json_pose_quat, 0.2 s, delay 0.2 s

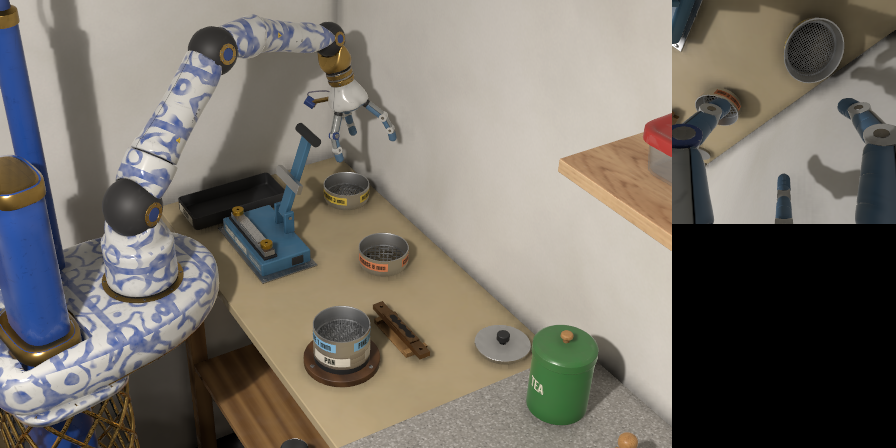R 666 45 198, 17 -25 -95, 98 13 14, 131, tips 0 -74 147, 64 37 147, -64 37 147. Base. Camera -648 -1474 1333, 52 64 -56, 77 -64 -1
{"arm": {"position": [0.666, 0.045, 0.198], "rotation": [0.147, 0.658, 0.737, -0.039], "gripper": 0.131, "thumb": [0.000, -0.074, 0.147], "index": [0.064, 0.037, 0.147], "middle": [-0.064, 0.037, 0.147]}, "base": [0.000, 0.000, 0.000]}

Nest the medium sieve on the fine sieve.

{"arm": {"position": [0.678, 0.098, 0.117], "rotation": [0.149, 0.687, 0.710, -0.039], "thumb": [0.000, -0.073, 0.147], "middle": [-0.064, 0.036, 0.147]}}
